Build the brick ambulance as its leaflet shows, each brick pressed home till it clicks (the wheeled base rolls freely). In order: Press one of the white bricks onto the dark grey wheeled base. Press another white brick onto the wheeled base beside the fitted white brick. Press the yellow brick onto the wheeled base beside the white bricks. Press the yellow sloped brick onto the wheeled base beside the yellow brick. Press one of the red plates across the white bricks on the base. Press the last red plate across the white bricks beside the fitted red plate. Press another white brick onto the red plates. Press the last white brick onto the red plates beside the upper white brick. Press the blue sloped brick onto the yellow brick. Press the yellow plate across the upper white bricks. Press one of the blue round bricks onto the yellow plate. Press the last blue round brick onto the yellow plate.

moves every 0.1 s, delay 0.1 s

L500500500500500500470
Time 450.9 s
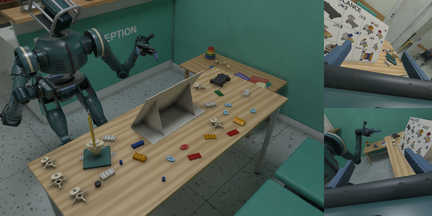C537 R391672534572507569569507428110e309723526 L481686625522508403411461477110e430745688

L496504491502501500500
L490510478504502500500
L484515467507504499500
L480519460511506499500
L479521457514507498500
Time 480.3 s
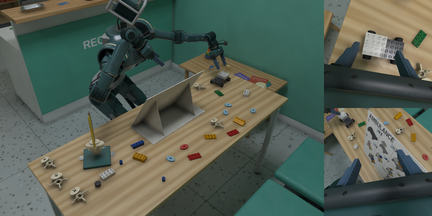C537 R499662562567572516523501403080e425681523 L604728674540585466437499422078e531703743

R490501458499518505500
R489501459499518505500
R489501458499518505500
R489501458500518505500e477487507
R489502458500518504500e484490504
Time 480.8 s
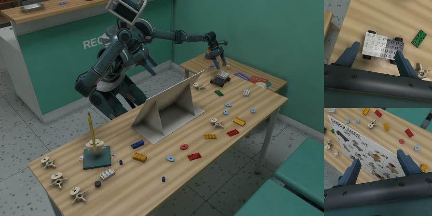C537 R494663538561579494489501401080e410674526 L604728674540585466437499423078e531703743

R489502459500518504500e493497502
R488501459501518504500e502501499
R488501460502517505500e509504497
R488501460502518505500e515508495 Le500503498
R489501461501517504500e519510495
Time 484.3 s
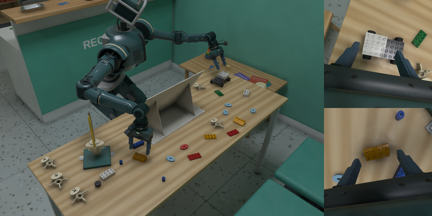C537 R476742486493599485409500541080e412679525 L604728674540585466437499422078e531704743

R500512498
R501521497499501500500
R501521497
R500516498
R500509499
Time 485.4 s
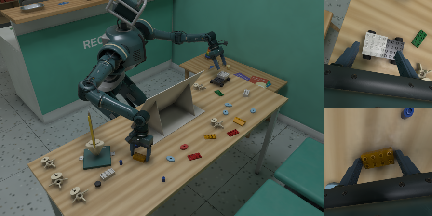C537 R476751485493598484409500542066e414680525 L604728674540585466437499422078e531704743

R500500500500500500460
R500500500500500500490
R500500500500500500490
R500500500500500500490
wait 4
R500488500
R500476500
R500468500
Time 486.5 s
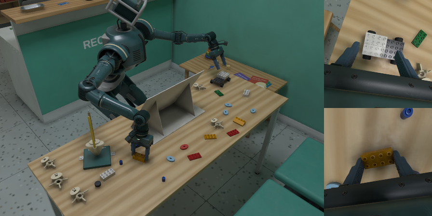C537 R476748485493598484409500542062e413679525 L604728674540585466437499422078e531704743

R500465500
R500467500
R500471500
R500476500
R500481500
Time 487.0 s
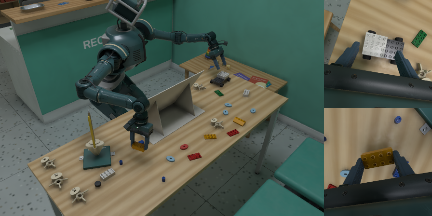C537 R476730485493598484409500542062e412678525 L604728674540585466437499422078e531704743

R500490500
R500497500
hold
hold
hold
R500497500e500496500 L500496500e500496500
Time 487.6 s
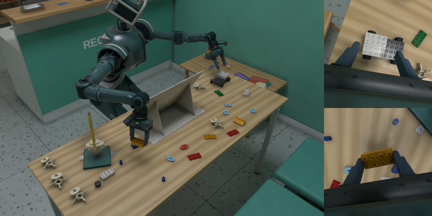C537 R476726485493598484409500542062e412678525 L604728674540585466437499422078e531704743

R500490500e500490500 L500490500e500490500
R500483500e500484500 L500483500e500483500
R500477500e500480500 L500477500e501479500
R500475500e500480500 L500475500e501478500
R500477500e500480500 L500477500e501479500
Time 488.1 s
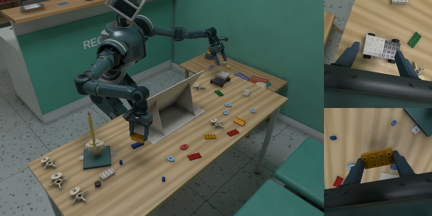C537 R476716485493598484409500542062e412669525 L604718674540585466437499422078e532695743

R500481500e500481500 L500481500e500481500
R500483500e500481500 L500483500e499482500
R500481500e500481500 L500481500e500481500
R500480500e500481500 L500480500e500481500
R500482500e500481500 L500482500e500482500
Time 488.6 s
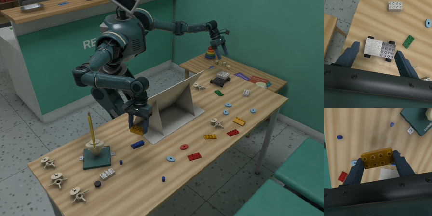C537 R476705485493598484409500542062e412659525 L604707674540585466437499422078e532684742

R500482500e500481500 L500482500e500482500
R500482500e500481500 L500482500e500481500
R500483500e499481500 L500483500e499481500
R500488500e499482500 L500489500e498484501
R500494500e499490500 L500495500
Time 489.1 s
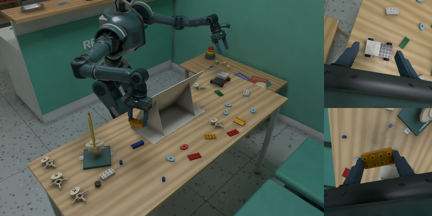C537 R476696485493598484409500542062e412648525 L604698674540585466437499423078e531674743

hold
hold
hold
hold
hold
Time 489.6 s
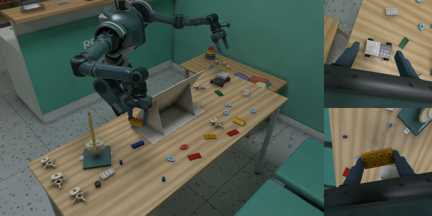C537 R476696485493598484409500542062e412648525 L604698674540585466437499422078e531674743

B500501508
B500504524
B499508541
B499511554
B499512561
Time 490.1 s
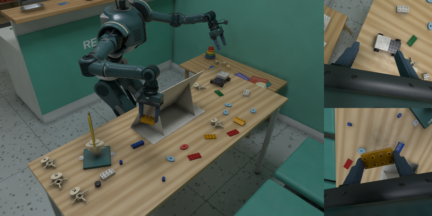C537 R496696493495598483405500531062e428648526 L602698696544585471446499416078e522674756

B499512562
R500500500 B499511556
B500509546
B500506531
B500502515
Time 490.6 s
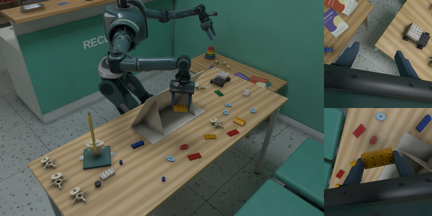C537 R528696514498598482401500512062e455648533 L593698733549585480463499407078e502674776

B501500511
B505500524
B508501542
B510502553
B511502556
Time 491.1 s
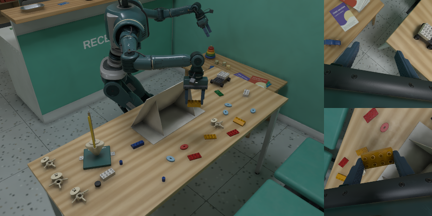C537 R549696526500598482400500500062e474648536 L587698751551585486475499403078e492674783

B509501548
B506500533
B503500515
hold
hold
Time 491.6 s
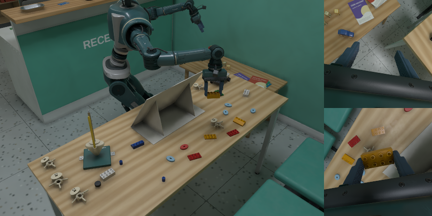C537 R566696539502598482401500490062e491648541 L580698767552585492485499401078e482674789

hold
hold
hold
R507503511500497500500
R514507523500492500500
R517509528500487500500
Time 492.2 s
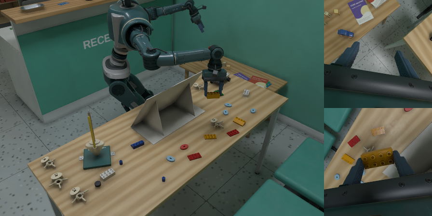C537 R568697542503598482401500486062e493648542 L580698767552585492485499401078e482674789

R518509529500484500500
R519508530500483500500
R519509530500482500500
R519509530500481499500
R518509530500481499500
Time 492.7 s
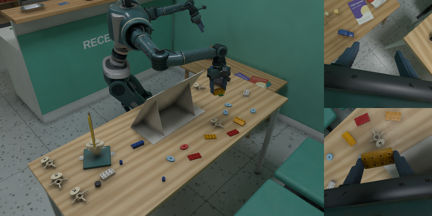C537 R578702558508598484410500456062e503651546 L580698767552585492485499401078e482674789

R518509530500482500500
R518509530500482500500
R518509530500482500500
R518508530501482500500
R517508531501482500500
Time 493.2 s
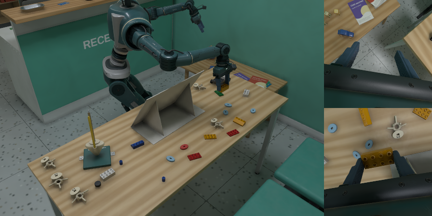C537 R588707576513598488432500427062e513655552 L580698767552585492485499401078e482674789

R516509531500482500500
R515510532500482499500
R514510533500482499500
R512509533500482500500e516502515
R511509533500482500500
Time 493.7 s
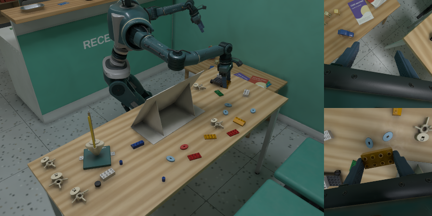C537 R596712594517598493461500408062e523658561 L580698767552585492485499401078e482673789

R509509533500482500500
R508510534500482500500
R507509534500482500500
R505509535500482500500
R503510535501482499500
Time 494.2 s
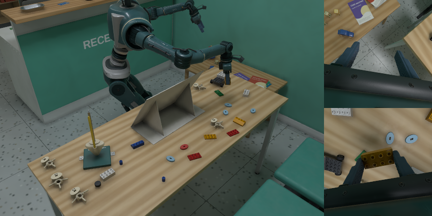C537 R601717613518598499496500400062e531661570 L580698767552585492485499401078e482673789

R502510535501482499500
R501510535500482500500
R500509535500482500500
R500509535500482500500
R500509535500482500500
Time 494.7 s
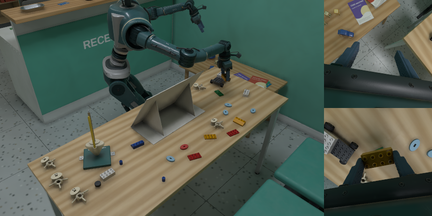C537 R602723632517598506530500405062e536664580 L580698767552585492485499401078e482673789

R500510535500482500500
R500510535500482500500
R500510534500482500500
R499510534501482500500
R499510531501484500500
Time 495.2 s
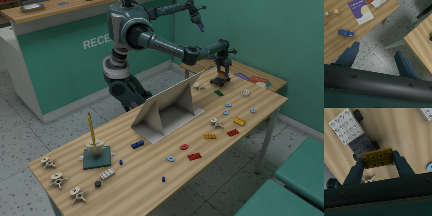C537 R601728652514598511562500421062e541667594 L580698767552585492485499401078e482673789

R500510526500486499500
R500512521500490499500
R500513514500494500500
R500508507500497500500
hold
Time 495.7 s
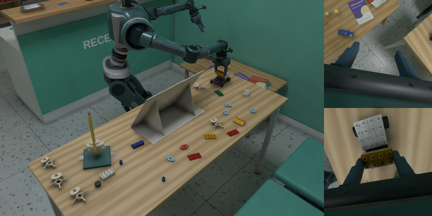C537 R601735663511598514576500435062e542670603 L580698767552585492485499401078e482673789

R500500500
R500500499500500500500
R500501499
R499504499500499501500
R498507498499498501500
R498511499
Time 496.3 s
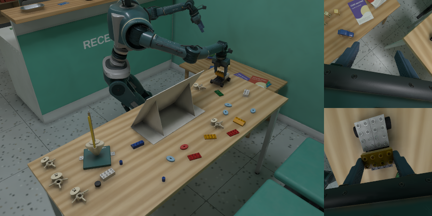C537 R601736663511598514577501436062e542671603 L580698767552585492485499401078e482673789

R499513500
R501512501
R501509501
R501506501
R501505500
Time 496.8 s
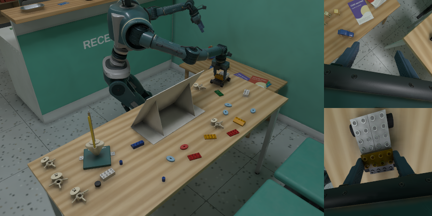C537 R601742663510599513578500437062e542673605 L580698767552585492485499401078e482673789

R500504500
hold
hold
hold
R499500499
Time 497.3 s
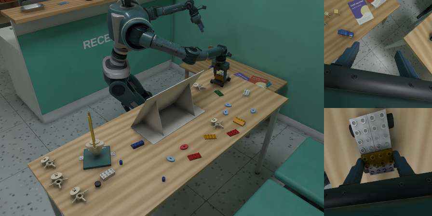C537 R601742664511598514578500437062e542673605 L580698767552585492485499401078e482673789

R499498499
R500497500
R501498501
R501502501
R500505500
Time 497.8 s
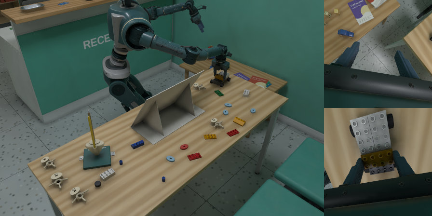C537 R601742664511599513578500437062e542673605 L580698767552585492485499401078e482673789

hold
hold
R500502500
hold
hold
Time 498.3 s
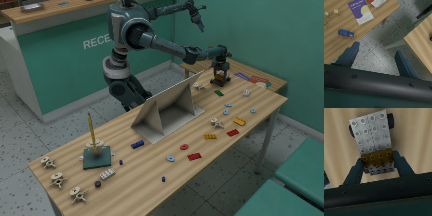C537 R601742664511598514578500437062e542673605 L580698767552585492485499401078e482673789

hold
R499510499
R499518499
R498523498499500503500
R498524497500500504500
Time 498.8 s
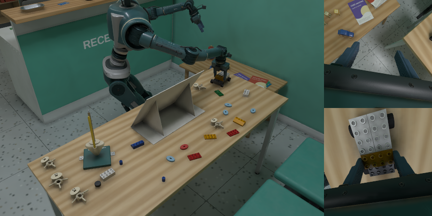C537 R602743665512598515578500437063e542674607 L580697767552585492485499401078e482673789

R496525495
hold
R496524495496500501500
R496524495495500499500
R496524495
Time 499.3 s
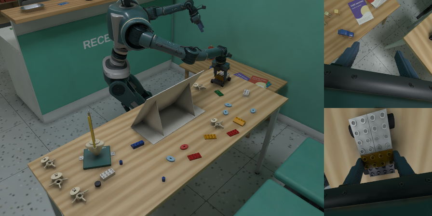C537 R602743665513598515578499437063e542674607 L580698767552585492485499401078e482674789

R496524495496500501500
hold
hold
hold
R496526495497500502500
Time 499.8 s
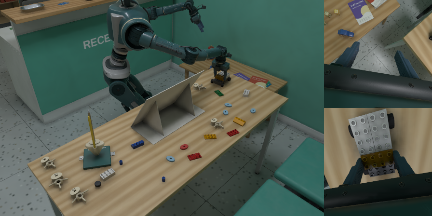C537 R602743665513598515578499437063e542674607 L580697767552585492485499401078e482674789

R496527495498500503500
hold
hold
R495515494
R495504494
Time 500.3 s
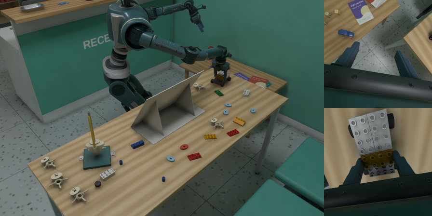C537 R602743664512598514578499437063e542674606 L580698767552585492485499401078e482674789

R497502496499500502500
hold
hold
R500502500
hold
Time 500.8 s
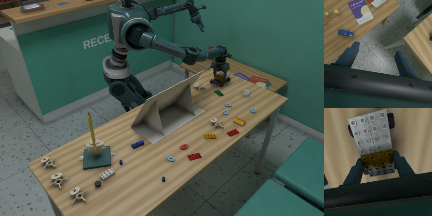C537 R601743664511598514578500438063e542674605 L580698767552585492485499401078e482673789

hold
R499502499500500501516
hold
hold
hold
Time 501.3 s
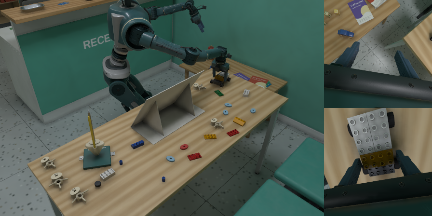C537 R601744663511598514578500438079e542674605 L580698767552585492485499401078e482673789

hold
hold
R500489500
R500478500
R500475500
R500476501
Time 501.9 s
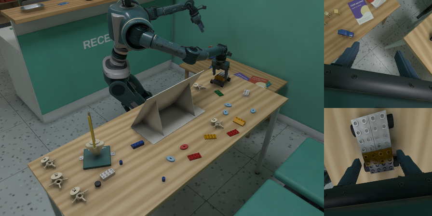C537 R601738663511598514578500437079e542671603 L580698767552585492485499401078e482673789

R500478500
R500482500
R500491500
hold
hold
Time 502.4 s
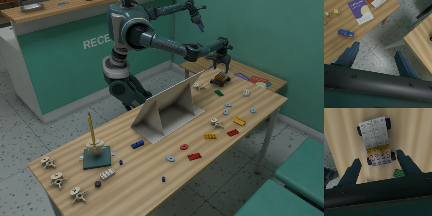C537 R601729664511598514578500437079e543667602 L580698767552585492485499401078e482673789

hold
B498498507
B494494520
B490490535
B486486548
R500500500 B484483558
